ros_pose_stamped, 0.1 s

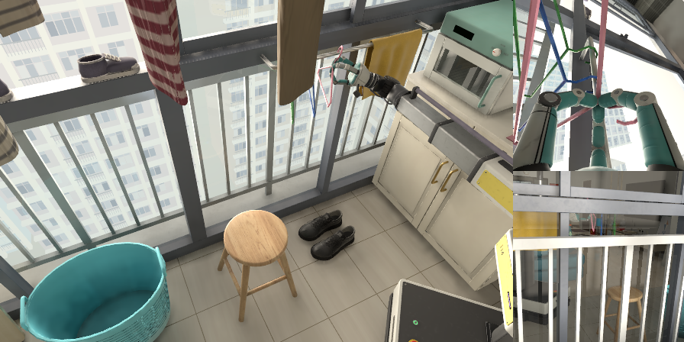R 792 -505 1108, 90 26 34, -28 -27 92, 3, tips 0 -10 132, 8 4 132, -8 5 132. Camera 640 721 1768, 24 -65 -72, -94 -35 0
pose: {position: {x: 0.7920, y: -0.5050, z: 1.1078}, orientation: {x: 0.384, y: 0.424, z: 0.697, w: 0.432}}
gripper: {position: 0.0030}
thumb: {thumb_x: 0.0000, thumb_y: -0.0104, thumb_z: 0.1316}
index: {index_x: 0.0081, index_y: 0.0039, index_z: 0.1318}
middle: {middle_x: -0.0079, middle_y: 0.0045, middle_z: 0.1317}

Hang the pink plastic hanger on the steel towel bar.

pose: {position: {x: 0.7957, y: -0.5216, z: 1.1005}, orientation: {x: 0.389, y: 0.435, z: 0.689, w: 0.430}}
gripper: {position: 0.0000}
thumb: {thumb_x: 0.0000, thumb_y: -0.0033, thumb_z: 0.1276}
index: {index_x: -0.0009, index_y: -0.0049, index_z: 0.1228}
middle: {middle_x: 0.0012, middle_y: -0.0033, middle_z: 0.1227}
